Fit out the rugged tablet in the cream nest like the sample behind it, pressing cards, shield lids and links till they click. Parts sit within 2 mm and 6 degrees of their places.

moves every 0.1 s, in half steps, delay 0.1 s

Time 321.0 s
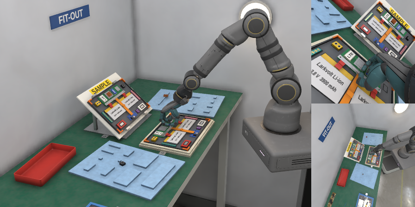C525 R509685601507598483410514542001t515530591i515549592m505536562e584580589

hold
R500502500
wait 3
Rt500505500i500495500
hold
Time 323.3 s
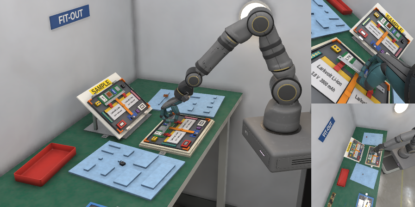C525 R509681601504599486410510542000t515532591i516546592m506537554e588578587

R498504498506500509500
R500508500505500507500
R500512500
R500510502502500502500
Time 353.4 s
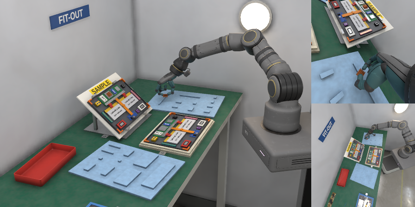C525 R506681669500600495400500493008t515524591i515554592m505536555e597611640

R492498351498436500500e495498497
R492500351498434500500
R492500351498434500500
R492500351498434498500
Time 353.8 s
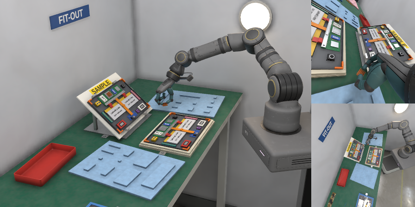C525 R505681643502600495411500455009t515524591i515554592m505537553e597610640

R491500355498436498500
R493500366498442498500
R493502382498448500500
R495504403498458500500
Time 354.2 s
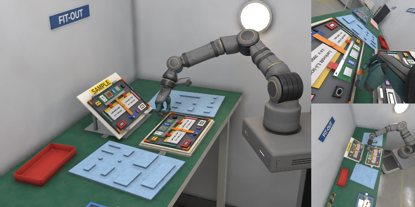C525 R503681617505600497435501424009t515524591i515554592m505537553e590611637

R496508428498468500500
R497512453500480500500
R498514471500488500500
R499512484498494500500
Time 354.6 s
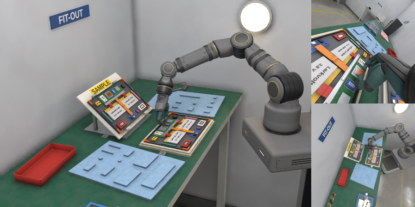C525 R502682602506600497454500411009t515524591i515554592m505537553e584612635

R500508492498496500500
hold
R498502498
hold
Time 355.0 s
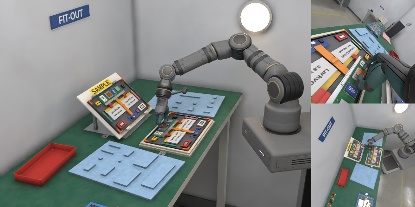C525 R502684600506600497457500410009t515524591i515554592m505537553e582614635

hold
hold
R500498502500498498500
R498498502496488489500
R495498503493482482500
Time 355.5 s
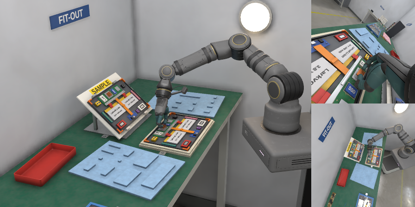C525 R502684600507600497457500410009t515524591i515554592m505537553e582614635

R496500501491482482500
R498500502495488487500
R500504500
R500510500
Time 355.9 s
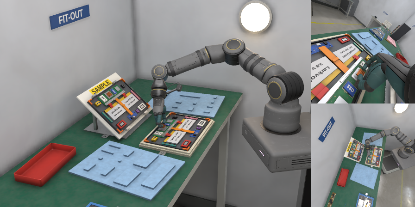C525 R502684600517598494466500406009t515524591i515554592m505537553e576618633

R500514500
R500512500
hold
hold
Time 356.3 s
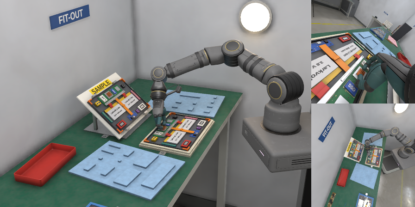C525 R502686600518598493467500406009t515524590i515554592m505537553e575620632

R500500500
hold
hold
hold
R500504500
R500506500
hold
R500500500
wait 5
R500498500t500504499i501496498
Rt500501500i500499500
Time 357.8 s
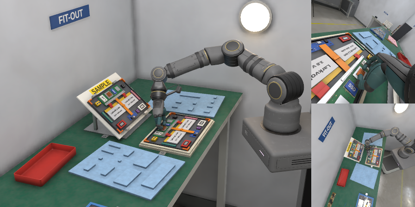C525 R502686600518598494467500406009t515524591i515554592m505537553e575620632

R500496500t500499500i500501500
R500494500t500498500i500502500
R498488500t500497500i500503500
R500482498i500504500m500499503
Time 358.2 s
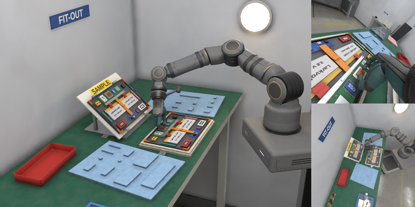C525 R502686600518598494467500406010t514523591i515554592m505537553e575619632

R507474495i499503500m500500505
R518464491m500500506
R531448486m500500505
R545430479m500500505
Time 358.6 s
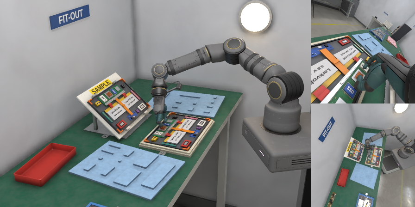C525 R503682600518598494467500406014t514521591i514558592m505537557e577617632

R554406474
R554388474m500500502
R548400477
R536426483
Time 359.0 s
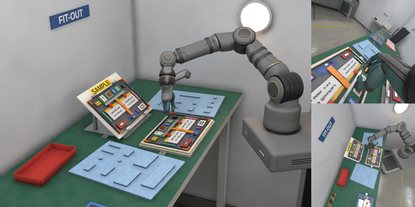C525 R513663595517598494466500406014t514521591i514558592m505537562e588602632

R525454489
R514472493
R507484495
R505492497
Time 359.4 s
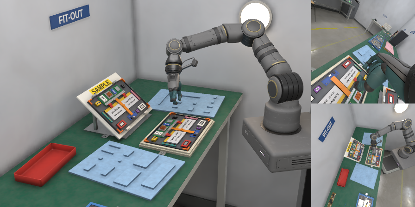C525 R517655593517598494466500406014t514521591i514558592m505537562e592599631

R502496498
R500498500
hold
hold
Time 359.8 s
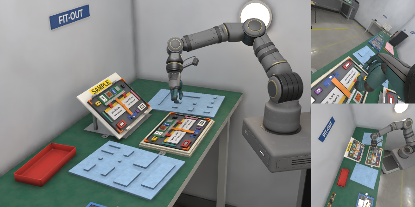C525 R518654593518598494467500406014t514521591i514558592m505537562e593598630

hold
hold
hold
hold
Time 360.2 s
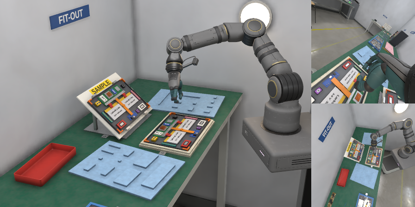C525 R518654593518598494467500406014t514521591i514558592m505537562e592598630

hold
hold
hold
hold
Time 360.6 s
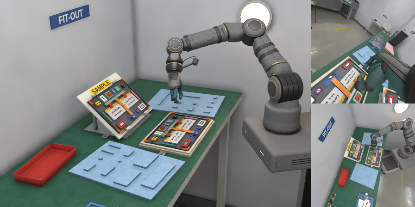C525 R518654593518598494467500406014t514521591i514558592m505537562e592598630

done
